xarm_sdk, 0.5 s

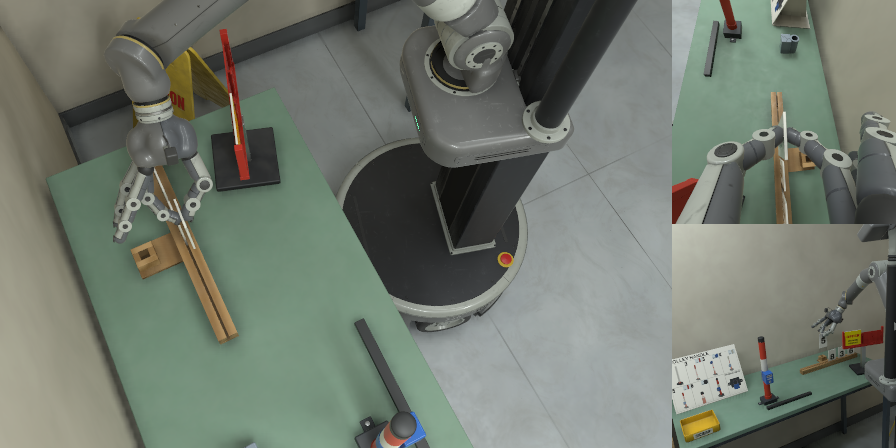R 632 215 243, -1 62 -78, 98 15 10, 0, tips 0 -11 175, 30 107 171, 0 9 177, -30 104 171. Base. Camera 483 737 1310, -10 -39 -92, -98 20 2
arm.set_servo_cartesian([631.5, 214.8, 243.3, 172.5, -37.9, 103.2])
arm.set_gripper_position(0)
arm.move_thumb(0.0, -10.8, 174.6)
arm.move_index(30.3, 106.9, 171.1)
arm.move_middle(0.0, 9.0, 177.1)
arm.move_ring(-30.3, 104.3, 171.5)
base.move(0.0, 0.0, 0.0)

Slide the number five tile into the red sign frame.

arm.set_servo_cartesian([590.3, 168.9, 351.2, 172.7, -38.0, 98.7])
arm.move_thumb(0.0, 17.8, 156.7)
arm.move_index(30.3, 107.9, 170.1)
arm.move_middle(0.0, -35.9, 145.3)
arm.move_ring(-30.3, 95.3, 175.5)
base.move(0.2, 0.0, 0.0)
